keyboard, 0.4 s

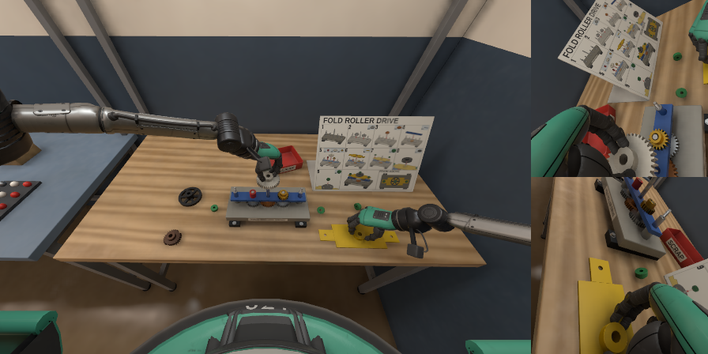R 325 585 259, 1 100 -1, -81 1 59, 33, tips 15 21 125, 24 69 125, 7 69 125, -10 40 66, -21 39 59. L 8 412 374, -2 100 2, -77 0 -63, 24, tips 16 -27 124, 24 -66 125, 7 -66 125, -10 -43 55, -22 -42 51. Base. Head 0 47. Camera 605, 0 75 66, 100 0 0

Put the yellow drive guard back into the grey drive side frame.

R> x18 thumb 1 15 -3 index -1 -2 -1 middle -1 -3 -2 ring 0 0 -3 little 1 0 -3 L> f13 x15
